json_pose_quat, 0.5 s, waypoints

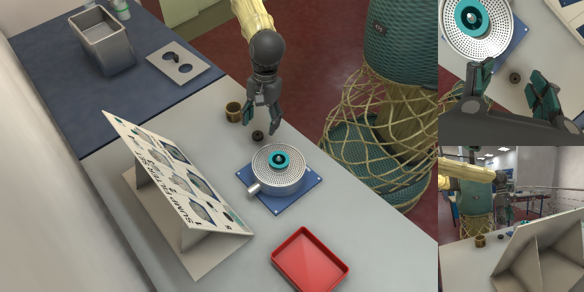R 685 143 121, 15 12 -98, 62 -78 0, 72. Camera 958 749 875, -14 -60 -79, -93 36 -11
{"arm": {"position": [0.685, 0.143, 0.121], "rotation": [0.033, -0.941, -0.326, -0.089], "gripper": 0.072}}

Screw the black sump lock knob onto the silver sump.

{"arm": {"position": [0.681, 0.104, 0.070], "rotation": [0.004, -0.945, -0.327, -0.003]}}
